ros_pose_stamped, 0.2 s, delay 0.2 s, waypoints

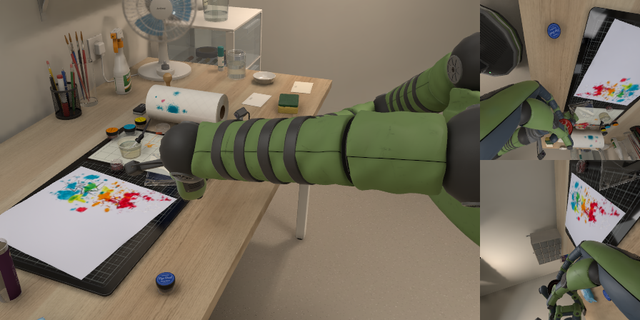R 577 -455 191, 71 52 47, 70 -46 -55, 20, tips 16 14 146, 15 62 143, 6 35 70. L 585 -438 195, -18 -98 -10, 22 -14 97, 20, tips 16 -14 147, 16 -62 143, 6 -35 78. Camera 821 330 646, -37 -78 -50, -90 43 1
right_pose: {position: {x: 0.5773, y: -0.4550, z: 0.1908}, orientation: {x: -0.515, y: 0.009, z: -0.683, w: 0.518}}
right_gripper: {position: 0.0195}
right_thumb: {thumb_x: 0.0163, thumb_y: 0.0138, thumb_z: 0.1465}
right_index: {index_x: 0.0151, index_y: 0.0618, index_z: 0.1435}
right_middle: {middle_x: 0.0062, middle_y: 0.0349, middle_z: 0.0702}
left_pose: {position: {x: 0.5851, y: -0.4384, z: 0.1952}, orientation: {x: 0.740, y: 0.021, z: -0.144, w: 0.657}}
left_gripper: {position: 0.0201}
left_thumb: {thumb_x: 0.0160, thumb_y: -0.0136, thumb_z: 0.1467}
left_index: {index_x: 0.0158, index_y: -0.0623, index_z: 0.1432}
left_middle: {middle_x: 0.0062, middle_y: -0.0351, middle_z: 0.0782}

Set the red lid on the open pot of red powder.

right_pose: {position: {x: 0.5773, y: -0.4549, z: 0.1909}, orientation: {x: -0.515, y: 0.009, z: -0.683, w: 0.518}}
right_gripper: {position: 0.0203}
right_thumb: {thumb_x: 0.0163, thumb_y: 0.0127, thumb_z: 0.1465}
right_index: {index_x: 0.0151, index_y: 0.0629, index_z: 0.1436}
right_middle: {middle_x: 0.0065, middle_y: 0.0346, middle_z: 0.0702}
left_pose: {position: {x: 0.5858, y: -0.4382, z: 0.1945}, orientation: {x: 0.740, y: 0.024, z: -0.146, w: 0.657}}
left_gripper: {position: 0.0056}
left_thumb: {thumb_x: 0.0153, thumb_y: -0.0228, thumb_z: 0.1474}
left_index: {index_x: 0.0161, index_y: -0.0552, index_z: 0.1412}
left_middle: {middle_x: 0.0065, middle_y: -0.0353, middle_z: 0.0734}
